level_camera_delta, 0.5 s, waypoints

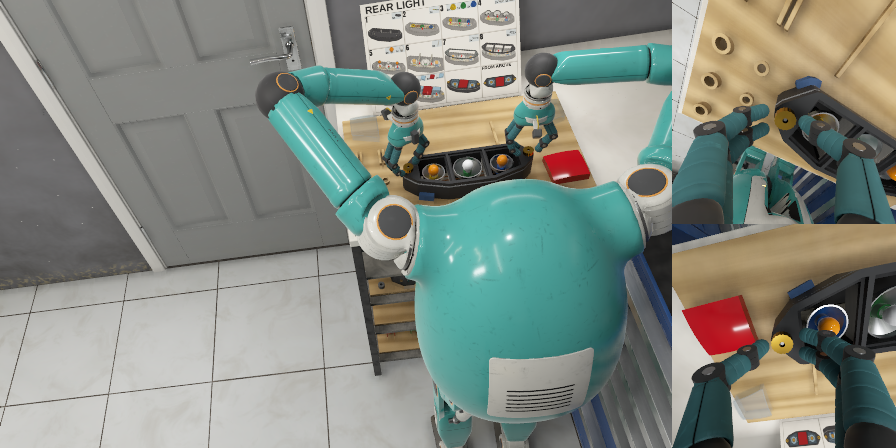R 328 1123 1051, 0 100 0, -100 0 6, 33, tips 0 -25 145, 12 25 147, -12 24 147. L 35 1122 1029, 0 100 -2, 84 1 54, 32, tips 0 25 145, 12 -24 147, -12 -24 146. Base. Camera 2099, -10 79 61, 99 12 0

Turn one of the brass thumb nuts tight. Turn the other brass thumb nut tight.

R502507501500500500468t500527490i500478494m500477493 L504507501500500500468t500471488i500526491m500524492 B500500500
